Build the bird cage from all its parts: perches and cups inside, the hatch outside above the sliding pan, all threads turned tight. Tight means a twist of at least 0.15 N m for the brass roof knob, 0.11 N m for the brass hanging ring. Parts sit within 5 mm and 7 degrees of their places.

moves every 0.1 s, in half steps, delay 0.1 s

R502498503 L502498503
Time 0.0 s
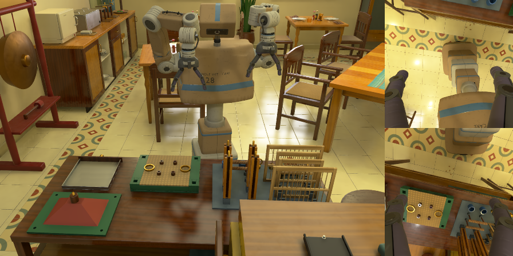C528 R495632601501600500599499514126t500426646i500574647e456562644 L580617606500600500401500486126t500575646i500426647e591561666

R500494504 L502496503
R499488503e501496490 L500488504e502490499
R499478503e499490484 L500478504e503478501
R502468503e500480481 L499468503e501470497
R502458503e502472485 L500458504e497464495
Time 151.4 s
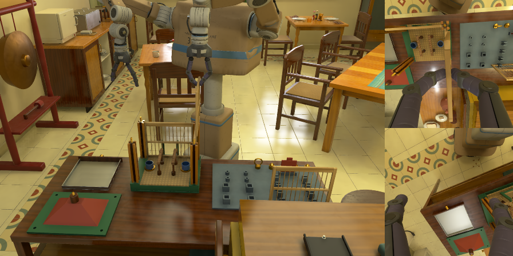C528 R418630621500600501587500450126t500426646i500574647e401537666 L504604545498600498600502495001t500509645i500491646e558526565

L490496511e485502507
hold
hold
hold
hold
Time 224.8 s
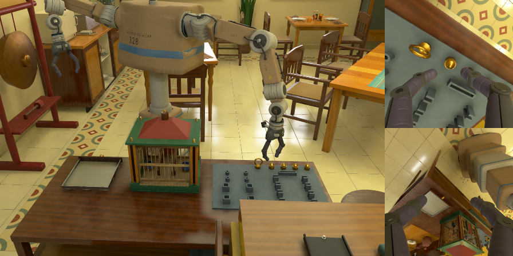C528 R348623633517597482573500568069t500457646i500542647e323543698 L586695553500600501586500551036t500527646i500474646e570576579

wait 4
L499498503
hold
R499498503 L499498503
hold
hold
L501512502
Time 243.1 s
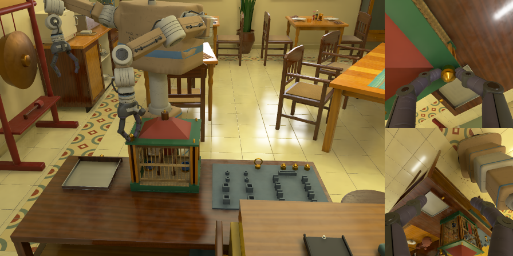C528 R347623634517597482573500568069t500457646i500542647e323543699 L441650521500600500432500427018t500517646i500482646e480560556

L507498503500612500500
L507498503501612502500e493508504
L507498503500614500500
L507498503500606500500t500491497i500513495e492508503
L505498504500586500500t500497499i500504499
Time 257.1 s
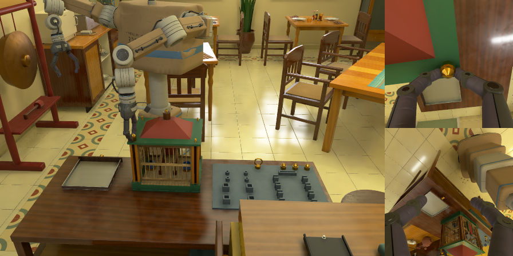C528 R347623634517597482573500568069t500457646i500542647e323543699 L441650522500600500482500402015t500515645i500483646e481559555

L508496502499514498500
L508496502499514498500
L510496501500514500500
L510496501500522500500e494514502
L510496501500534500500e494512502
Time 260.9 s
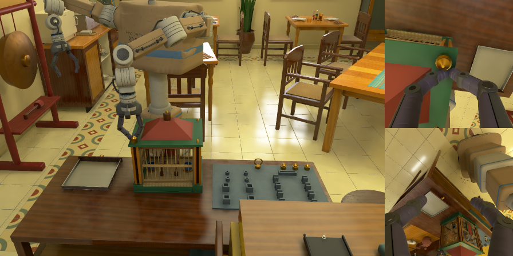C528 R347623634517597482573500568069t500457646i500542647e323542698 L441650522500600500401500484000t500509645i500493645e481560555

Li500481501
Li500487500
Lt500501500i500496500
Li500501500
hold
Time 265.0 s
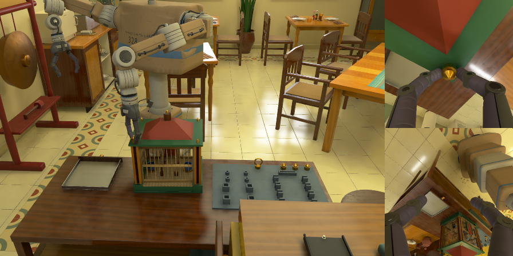C528 R347623634517597482573500568069t500457646i500542647e323542699 L443650518500600500555500416018t500518646i500483646e481565555

L505496504500524500500i500534481
L505496504500526500500t500476488
L505496504500528500500
L505496504500528500500
L505498504500494500500
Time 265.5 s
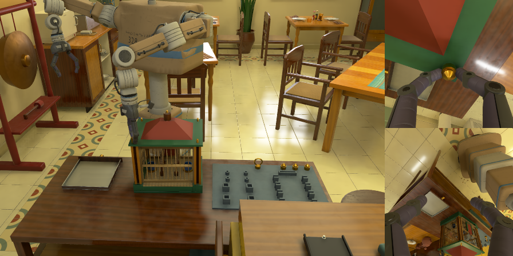C528 R347623634517597482573500568069t500457646i500542647e323542699 L443650518500600500537500407017t500517645i500484646e481564555

hold
hold
hold
hold
L505496504500510500500
L505496504500518500500
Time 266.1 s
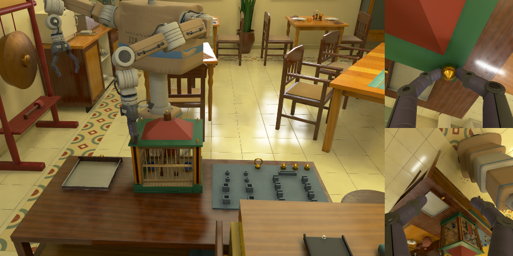C528 R347623634517597482573500568069t500457646i500542647e323542699 L443650518501600500539500408016t500517645i500484646e480564555

L505498504500520500500
L505496504500520500500
L505496504498514501500
hold
hold
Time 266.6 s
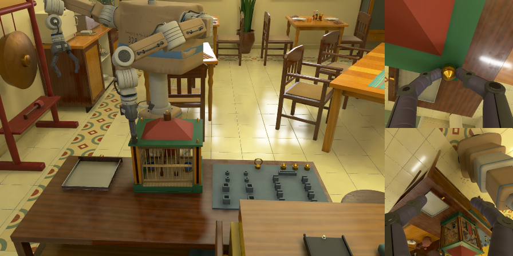C528 R347623634517597482573500568069t500457646i500542647e323542699 L443650518501600500526500403017t500517645i500484646e481564555

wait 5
Lt500488495i500519492
Lt500501500i500501500
Lt500502500i500498500
L507496503t500504500i500496500
Lt500507500i500492500
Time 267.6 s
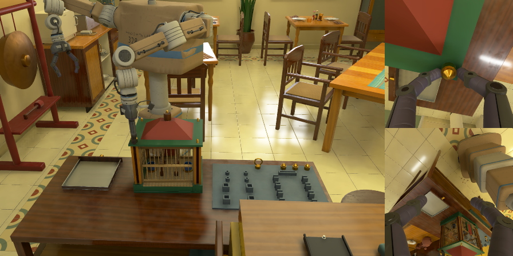C528 R347623634517597482573500568069t500457646i500542647e323542699 L443650518500600499525499403022t500520646i500481647e481563555

Li500492500
L505498504t500503500i500495500
Li500499500
hold
hold
L505498504500488500500
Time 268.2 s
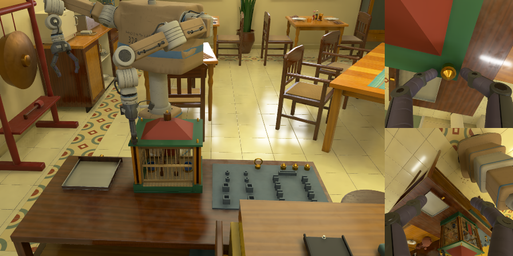C528 R347623634517597482573500568069t500457646i500542647e323542699 L443650518500600499525499403035t500526646i500474647e481563555

L505496504500466500500
L505496504500438500500
L507496503500410500500e489506505
L507496503500392500500e490500504
L505494504500388500500e492498503
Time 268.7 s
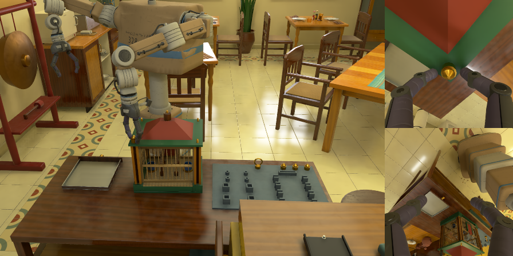C528 R347623634517597482573500568069t500457646i500542647e323543699 L443650518501600500571499430035t500526646i500474647e480564555

Re500498493 L505494504498388501500
L505494504498388501500e494502502
L505494504501388502500e491500501
L506498506501388502500e495502503
L505496504500402500500e492502503
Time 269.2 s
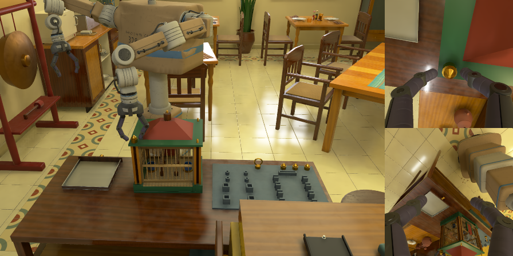C528 R347623634517597482573500568069t500457646i500542647e323542699 L443649518500600500597500526035t500526646i500474647e480563555

L507496503500424500500
L505496504500450500500
hold
hold
L505498504498500501500
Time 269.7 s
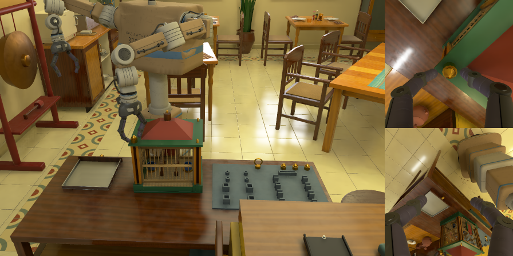C528 R347623634517597482573500568069t500457646i500542647e324543699 L443648518500600500573499569035t500526646i500474647e480564555

hold
L507498503500500500500
L505498504
hold
hold
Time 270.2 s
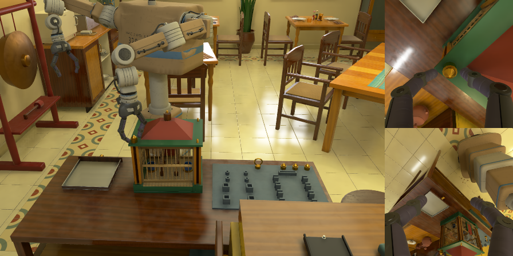C528 R347623634517597482573500568069t500457646i500542647e324543699 L443649518500600500573500569035t500526646i500474647e480564555

L508470505e502476499
L517446501500502500500e512456497
L552450493e542456488
L588470485500502500500e574466479
L606482481e589476480
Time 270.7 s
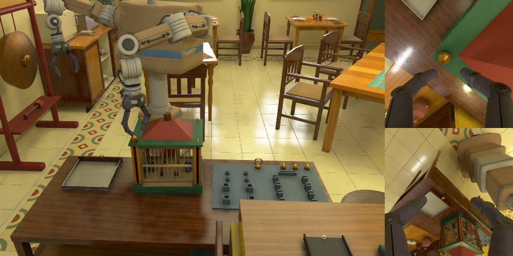C528 R347623634517597482573500568069t500457646i500542647e323542699 L450640517501600499573500568035t500526646i500474647e486556554

L613486481500502500500
L613490488502504499500
L613492495
L607496506500502500500
L610498513500502500500
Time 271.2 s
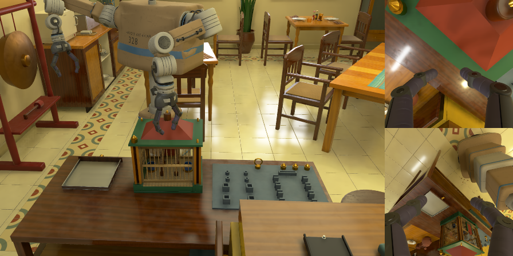C528 R347623634517597482573500568069t500457646i500542647e323543699 L479638513500600500575500566035t500526646i500474647e513552550

L612500517502502499500
L610504518502504499500e582500522
L606506518
L607508520
L600522520499502498500
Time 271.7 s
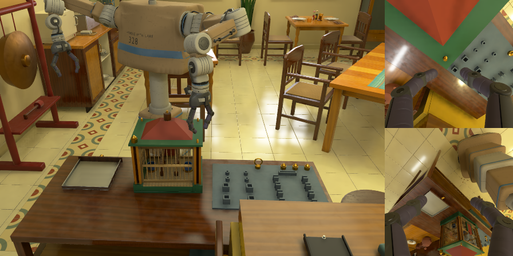C528 R347622634517597482573500568069t500457646i500542647e323542699 L509639517500600500577500564035t500526646i500474647e539552556

L598538516499504498500
L587554514
L578570512502502499500
L570576510500502500500e525544513
L567578510499502498500e521546511
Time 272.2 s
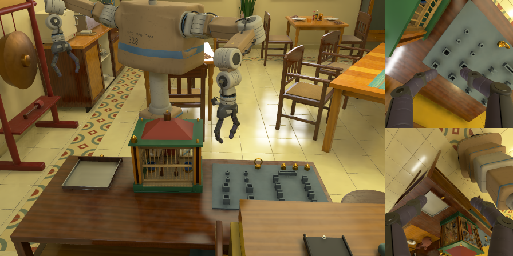C528 R348622634517597482573500568069t500457646i500542647e323542698 L533654521500600501578500562035t500526646i500474647e555561563

Re500502496 L570582510499502498500e515542512
L567580510498504501500e507540507
L566580511
L563580510497502499500t500501500
L556580507497502499500
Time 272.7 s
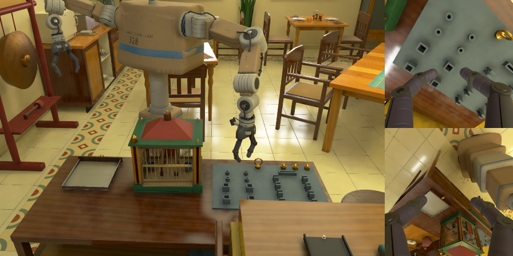C528 R348622633517597482573500568069t500457646i500542647e323543698 L551677523500600501580500561035t500526646i500474647e558572566

L550580504
L535564504498502501500
L523546502
L509522504
L502504503499500498500
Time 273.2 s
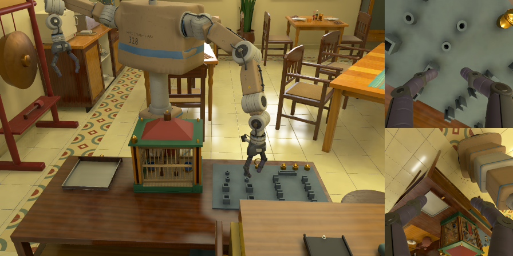C528 R348622633517597482573500568069t500457646i500542647e323543698 L562695523500600500581500559036t500527646i500474647e552584563

hold
hold
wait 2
L497496502
L494496502
hold
